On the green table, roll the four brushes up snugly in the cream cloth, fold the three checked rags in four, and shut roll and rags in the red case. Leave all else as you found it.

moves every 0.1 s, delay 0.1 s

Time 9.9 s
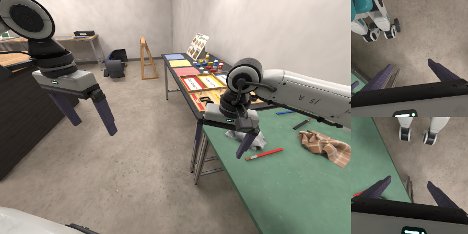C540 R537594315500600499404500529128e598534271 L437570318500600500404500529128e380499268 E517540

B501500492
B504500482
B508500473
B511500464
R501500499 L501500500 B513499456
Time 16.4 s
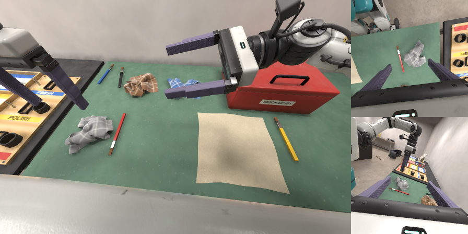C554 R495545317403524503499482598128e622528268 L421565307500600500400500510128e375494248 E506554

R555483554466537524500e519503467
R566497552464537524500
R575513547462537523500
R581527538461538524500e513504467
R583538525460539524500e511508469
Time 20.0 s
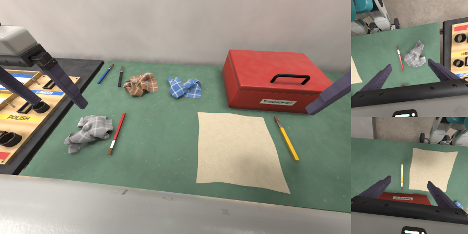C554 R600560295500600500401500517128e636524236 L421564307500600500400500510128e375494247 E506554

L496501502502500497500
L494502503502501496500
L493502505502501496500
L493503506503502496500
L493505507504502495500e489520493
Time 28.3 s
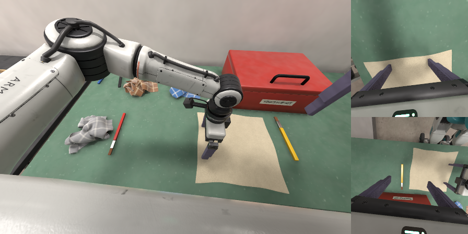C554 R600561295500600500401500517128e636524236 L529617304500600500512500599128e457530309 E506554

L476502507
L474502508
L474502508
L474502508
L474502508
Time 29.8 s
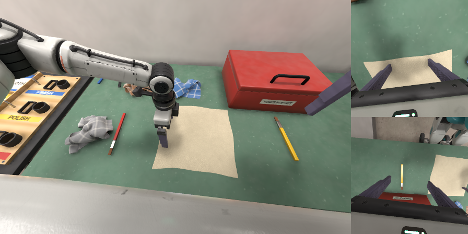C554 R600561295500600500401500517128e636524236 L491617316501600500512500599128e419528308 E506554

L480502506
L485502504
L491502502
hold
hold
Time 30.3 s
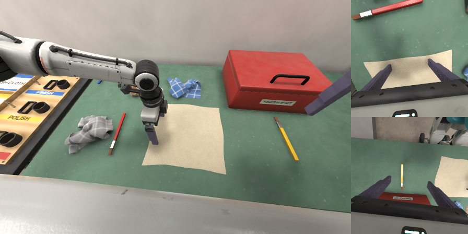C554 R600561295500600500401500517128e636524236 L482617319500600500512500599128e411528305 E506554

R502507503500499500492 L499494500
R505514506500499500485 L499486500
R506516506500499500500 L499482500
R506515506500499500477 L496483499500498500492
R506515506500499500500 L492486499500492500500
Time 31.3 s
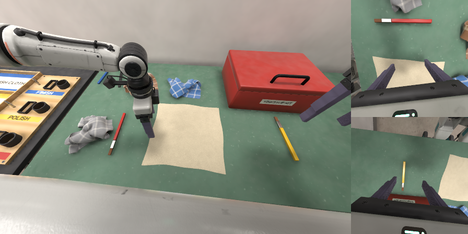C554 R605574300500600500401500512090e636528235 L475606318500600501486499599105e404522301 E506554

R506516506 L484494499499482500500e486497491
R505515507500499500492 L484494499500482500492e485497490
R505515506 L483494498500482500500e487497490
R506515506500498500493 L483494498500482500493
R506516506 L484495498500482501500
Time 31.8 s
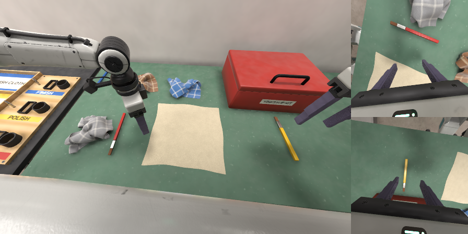C554 R608583304500600500401500511075e636529236 L466603317500600500453500588089e396521296 E506554

R505516507501499500492 L484495498499482501492
R505515506501499500500 L484494498499482500500
R505514505500499500497 L484494499500482500492
R504513504 L484494499500482500500
R503512503500499499496 L484494498500482500492
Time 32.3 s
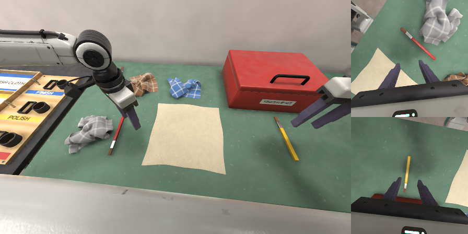C554 R611592307500600500400500508057e636531237 L457600316500600500425500566066e388521289 E506554

R502510502 L484494498500482500500
R501509502501500500497 L484495498500482501493e489497488
R501509501 L484496499499482501500e491497489
R501509501500499500497 L485499499499482500495
R501509501 L486504498500485500500
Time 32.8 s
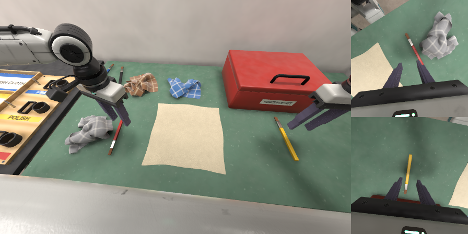C554 R612597308500600500400500508050e636532237 L449597315500600500407500537051e382520282 E506554

R501509502500500500496 L488509498500489500495
R501510502 L490512498500490500500
R501510502500500500497 L490514499500490501495
R502509501500499500500 L490515499500490501500
R501508501 L490514499500490500500
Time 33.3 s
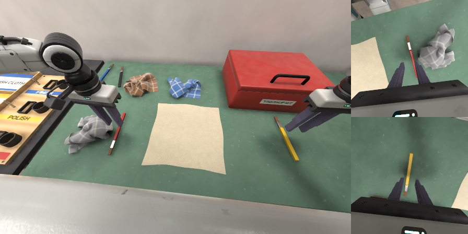C554 R613602309500600500400500507040e636533238 L442601314500600500401500514036e377523278 E506554

R500505501 L494509499
hold
L500500500500500500500
hold
R500501500 L500501500
R501508500 L500507500
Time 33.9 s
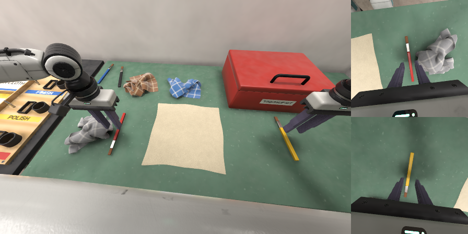C554 R613605309500600500400500506040e636534238 L439605314500600500400500505036e376525276 E506554

R502515499 L500514500
R502518499 L501517500
R502518499500500500497e501501500 L500517500
R501518499500500500497e500500501 L500517499
R501516500501500500500e500500501 L500515500501501500500
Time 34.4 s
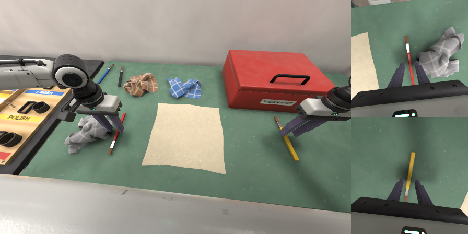C554 R614612309500600499400500506040e636535238 L439612314500600499400500505036e376527277 E506554

R501511500e500501500 L500509500
hold
hold
R500499500500500500488 L500500500500500500487
hold
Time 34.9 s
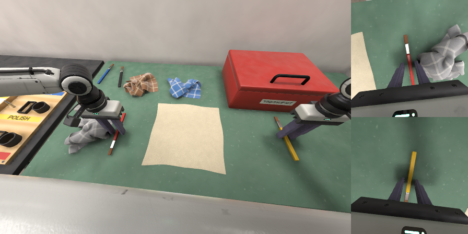C554 R614617309500600500400500506037e636535238 L439617314500600500400500506036e377529278 E506554

hold
hold
hold
hold
R500500500500500500488 L500500500500500500489
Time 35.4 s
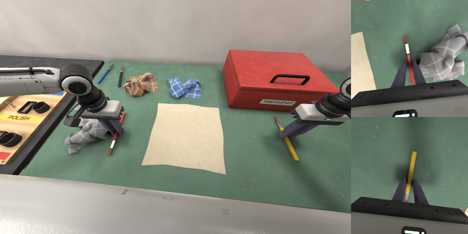C554 R614617309500600500400500506025e636535238 L439617314500600500400500506023e377529278 E506554

hold
hold
L500500500500500500497
hold
R500500500500500500497 L500500500500500500494
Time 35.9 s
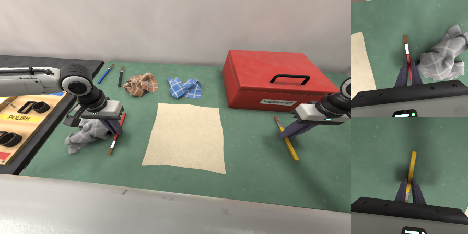C554 R614617309500600500400500506014e636535238 L439617314500600500400500506011e377529278 E506554

hold
hold
R500500500500500500493
R500500500500500500493
R500500500500500500494
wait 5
R499491497 L501491500500501500500
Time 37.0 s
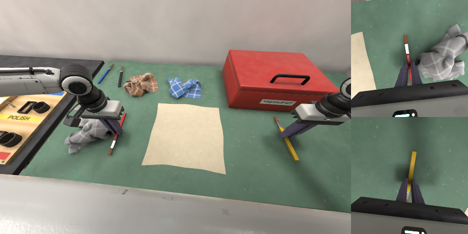C554 R614617309500600500400500506013e636535238 L439617314500600500400500506011e377529278 E506554

R498482493 L502482500500502500500e499491498
R497478491 L502478500500502500500
R497478492 L503478501500502500500
R496480493 L505481502499502500500
R495483494499499500500 L508483503499504500500
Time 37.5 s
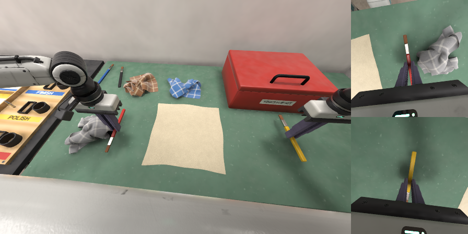C554 R613608306500600501400500506013e637534235 L440608314500600500400500509011e376526277 E506554

R494488496499494500500 L513488504500509500500
R491492498500488500500 L518493505500513500500
R489496499500486500500 L521497506500516500500
R488497500500486500500 L523499507500516500500
R488498501499485500500 L525499507501516500500e519495519
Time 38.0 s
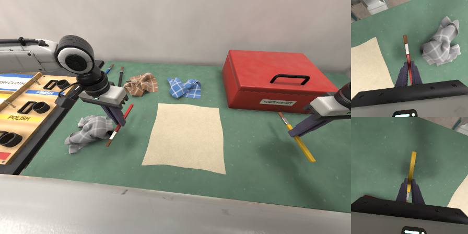C554 R609602304500600500400500491013e637533234 L448602316500600500404500527011e382523284 E506554

R489499501500485500500 L525500507501516499500e521494518
R489499500500486501500 L524500507500516499500
R488498500500486501500 L524499507500516500500
R488498501500485500500 L525499507500517500500
R488498501500485500500 L525500507500517499500
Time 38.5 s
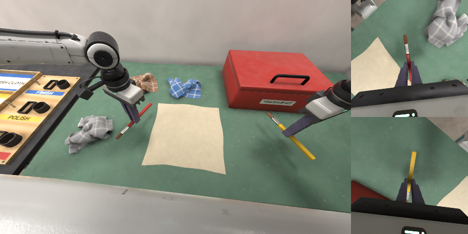C554 R602601304500600500407500464013e636533237 L462602320500600500417500555011e393520294 E506554

R488498500500486500500 L524500507500516499500
R488498500500486500500 L524499507501516500500
R488498501500485500500 L525499508501516500500
R488498500500485500500 L525500508500516499500
R488498500500486500500 L524500507500516499500e523498510
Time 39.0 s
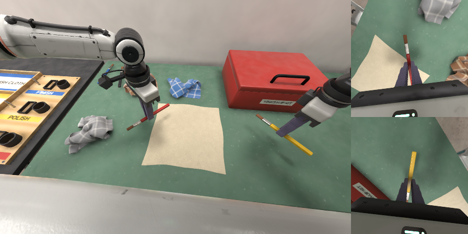C554 R596600304500600500421500439013e635532241 L475602324499600500438500579011e405521301 E506554

R488498501500486500500 L524499507501516500500
R489498501500486500500 L525499507501516500500
R488498500500486500500 L525500507500516499500
R488498500500485500500 L525499507500516499500
R488498501500485500500e497496508 L524499507500516500500
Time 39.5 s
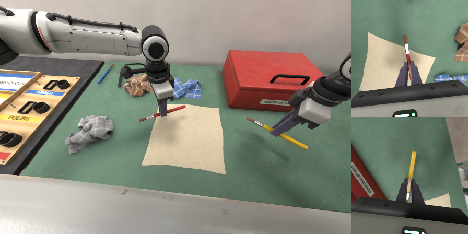C554 R589599304500600500440500420013e634532245 L489602328500600500465500594011e418521307 E506554

R488498501500486501500e496495509 L524500507501516500500
R488498500500486501500 L524500507501516500500
R489498500500485500500 L523501507501516499500
R489498500500486500500 L522503506500515499500
R493499500500492500500 L519507505500511500500
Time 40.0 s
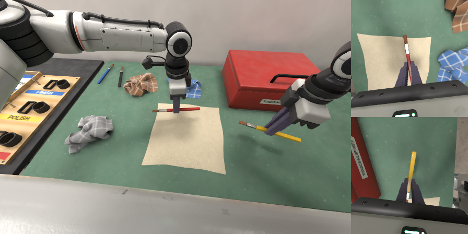C554 R583598305500600500465500406013e633530249 L502601332500600500495500600011e431523310 E506554

L516510504501506500500
L514513503501503500500e515505501
L513514503500503499500e515505501
L512514503500503499500
L511514502500502500500
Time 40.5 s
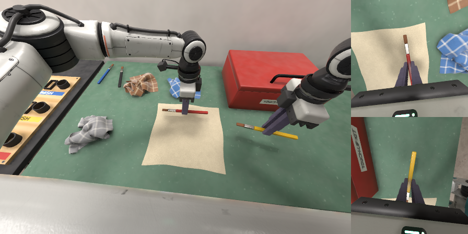C554 R581597305500600500472500404013e632530250 L511607334500600500509500600011e441527311 E506554

L507509501501501500500
hold
hold
hold
L500503501
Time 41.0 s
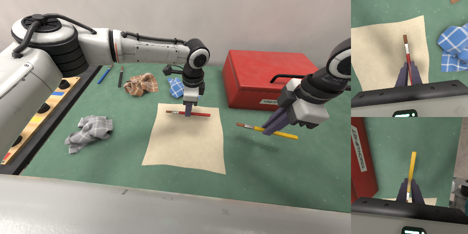C554 R581597305500600500472500404013e632530250 L514611335500600501511499599011e444529311 E506554

L500506501499501500500
L500508500
L500508499
L500507500
L500506501500500500509
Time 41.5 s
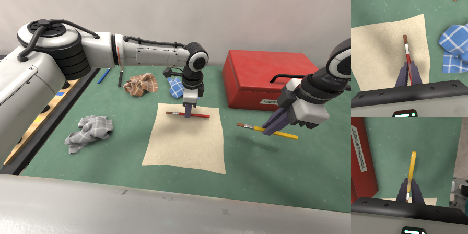C554 R581597305500600500472500404013e632530250 L514614335500600500511500599011e445531311 E506554

L499504501
L499502500500500500510
L500500500500500500509
L500500500
hold
hold
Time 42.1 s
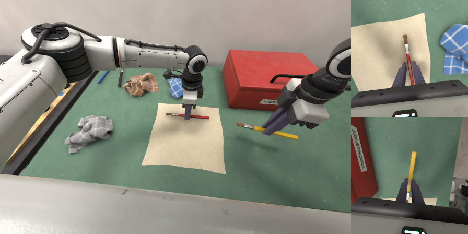C554 R581597305500600500472500404013e632530250 L514616335500600499512501599020e445532311 E506554

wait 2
L500491500
L500482500
L501479500
L500480499
L497481500
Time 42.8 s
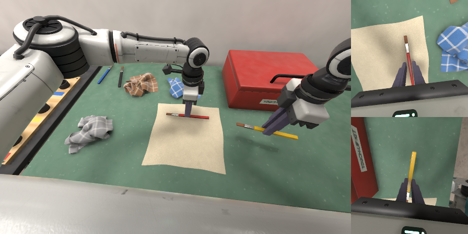C554 R581597305500600500472500404013e632530250 L514610335500600500512500599020e444529311 E506554

L493482502501498500500e492487499
L487485505501493499500e485488499
L481488507501488497503e477491499
L476490509501485496500
R499500501 L473491510501484496504
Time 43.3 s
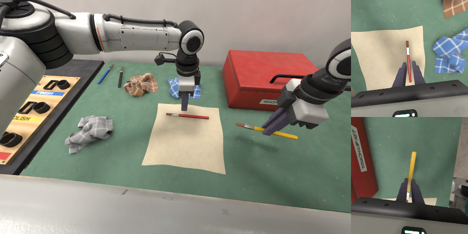C554 R581598305500600500472500404013e632530250 L509601337502600501502499600020e437524310 E506554

R497500501 L472491510501484496500
R494500502 L471492510502484496500
R488500504500499500500 L471492510502485496500
R482501506500498500500 L471491511501485496504
R477501508500497500500 L471491511501485496500e473495490
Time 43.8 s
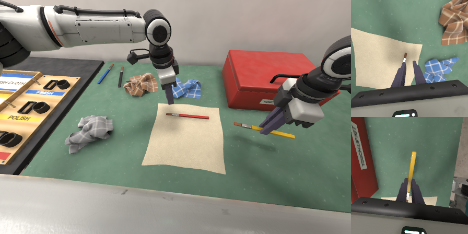C554 R578598306500600500472500404013e631530253 L493596342509599507472496596024e419522307 E506554

R475501509 L471492510501484496500e473493488
R474501508500498500500 L471492510501484496500e474497488
R473501508500497500500 L471491511501485496500
R473501509 L471492511501485497500
R474501509501498501500 L471492511502485497504
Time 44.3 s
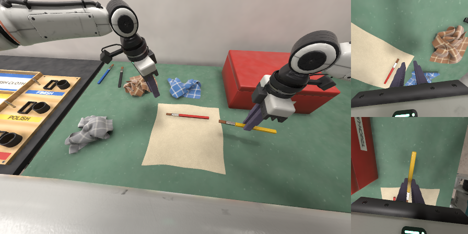C554 R564598310500600500477500403013e624530265 L477592348515598512444498583028e403521300 E506554

R474501509501497501500 L472493511502485496500
R474501509 L473494513502484496500
R473501509500498500500e481496520 L474497517503485497500
R474501509500498500500 L475499520504486498500e489499491
R474501509500497500500 L475500521504486499500
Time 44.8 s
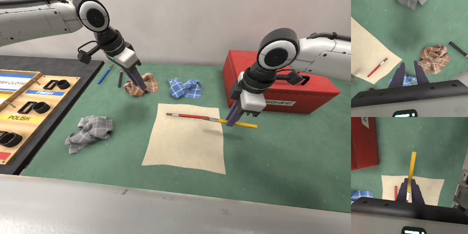C554 R550599315500600500481500402013e614529277 L462588355517596521423500563032e392522293 E506554

R474501508 L477501522505486499500
R474501508501498501500 L477504522505486499500
R474501509501498501500 L477503523505486499500
R474501509500497500500 L477502522505485499500
R474501509500497500500 L477502522505485499500
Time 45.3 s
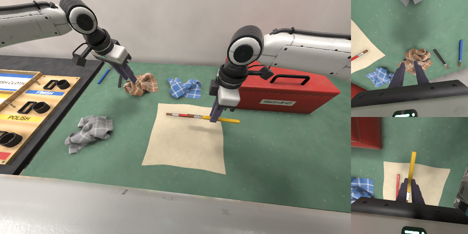C554 R535599320500600500485500401013e603529286 L449589367512594533409497540032e389523291 E506554

R475502508500498500500 L476502522505486499500
R476504508500498500500 L476502522505486499500e499500499
R479506507 L477502522505486499500
R482508507 L477502522505486499500
R484510506501500501500 L476502522505486499500
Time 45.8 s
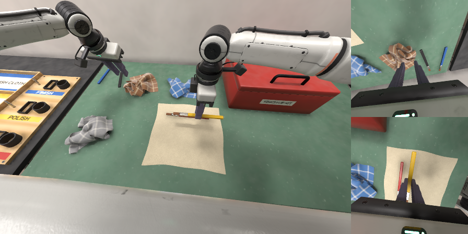C554 R522601324500600499489499401013e590530293 L436590379503590544401497513032e388524290 E506554

R486511506 L476502522505486499500
R488511505e486501505 L479503521506486499500
R489510504e488501504 L481506519505487499500
R492509503 L485510517503492499500
R496509502 L491513515e507502506
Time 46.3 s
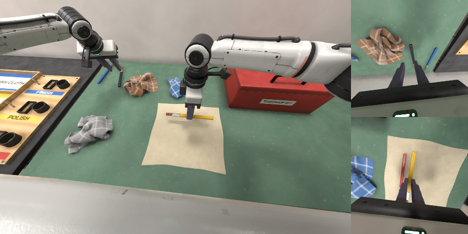C554 R515606327500600500489500401013e583532296 L423592391493586551401500487032e390526292 E506554

R498508501 L495516513e508504507
R499507500 L497517512
R500508500 L498519511
R500507500 L498518511
R500504500 L499511507
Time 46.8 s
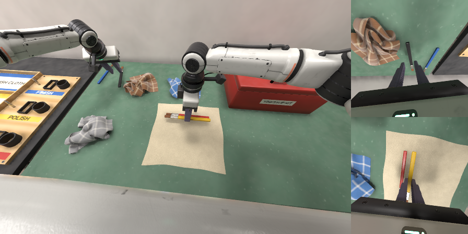C554 R513611328500600500489500401013e581535296 L420601398492585552401500485032e395530296 E506554

hold
hold
hold
R500502500 L499505503
R500505500 L498511507
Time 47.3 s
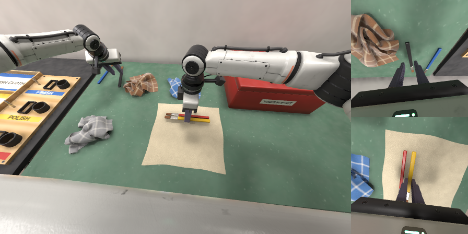C554 R513612328500600500489500401013e581535296 L420604400492585552401500485032e396532297 E506554

R500506500500500499500 L498514508500499500500
R500506500 L498513508
R501505499 L498513508
R501505499500501500507 L498513508501500500497
L499513508
